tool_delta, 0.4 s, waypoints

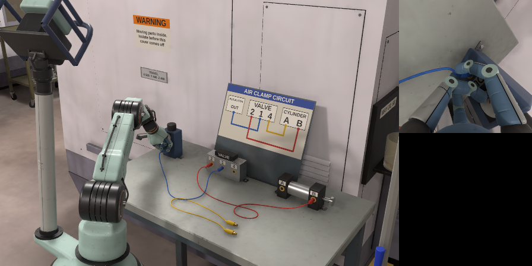R -170 909 1905, 33 85 41, 53 -52 67, 29, tips 0 28 102, 9 -17 133, -8 -18 131. Base. Camera 958, 0 40 92, 100 1 0

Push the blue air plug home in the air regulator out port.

R500501501499500501491t500500499i480512494m521514495 B500500500
